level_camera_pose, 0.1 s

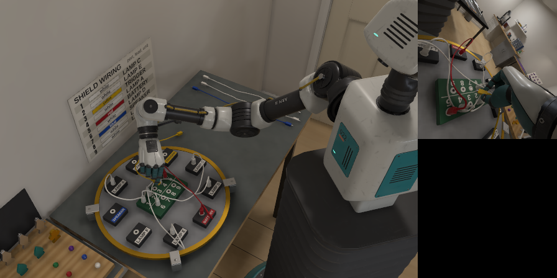R -173 1016 787, -11 96 -26, 33 -21 -92, 0, tips 15 37 125, 16 57 126, 6 45 62, -11 43 56, -22 42 51. Base. Camera 1142, 0 72 69, 100 0 0
R457754447489596474533479408000t500500500i500500500m500500500r500500500l500500500 B500500500

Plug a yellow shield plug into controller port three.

R457753448477591467543479412000t504527488i505474487
